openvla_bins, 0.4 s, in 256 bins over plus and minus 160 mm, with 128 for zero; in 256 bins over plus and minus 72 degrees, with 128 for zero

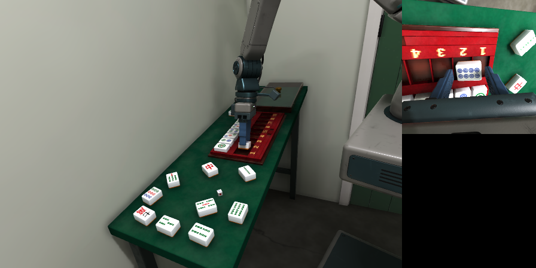R 143 16 771, 1 97 23, -37 21 -90, 56. Camera 421, -14 -89 -44

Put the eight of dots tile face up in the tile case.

128 130 129 128 128 128 91
